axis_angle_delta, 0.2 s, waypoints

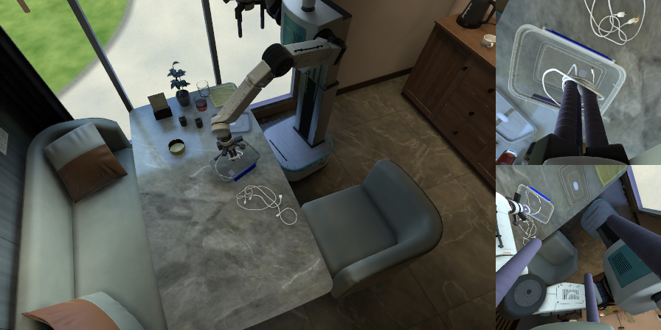R 426 36 1432, 0 0 -100, 0 -100 0, 116. L 690 287 908, -11 17 -98, 70 71 5, 12. Camera 1035 1132 2218, -25 -49 -84, -86 51 -5

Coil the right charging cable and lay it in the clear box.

right position: 0.0 0.0 0.0
left position: 1.1 0.9 -2.1; rotation: -0.11 -0.06 -0.99 21.1; gripper: 0.9
